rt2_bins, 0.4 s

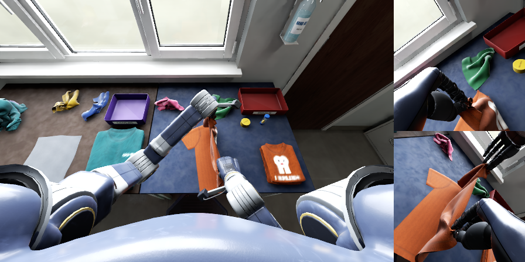R 238 -105 187, 1 -10 -100, 99 16 0, 0, tips 14 46 123, 23 56 127, 4 42 123, -12 47 122, -28 49 109. L 493 -73 241, 0 -13 -99, -100 7 -1, 0, tips 13 -40 124, 22 -51 126, 7 -52 126, -12 -47 122, -28 -49 109. Base. Head 0 60. Camera 98 -1 777, 50 0 -87, 0 -100 0

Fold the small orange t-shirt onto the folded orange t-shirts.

0 124 164 114 101 122 144 255 128 128 128 128 128 128 128 128 128 128 128 128 128 128 128 123 171 110 99 128 156 255 128 128 128 128 128 128 128 128 128 128 128 128 128 128 128 128 128 128 128 128
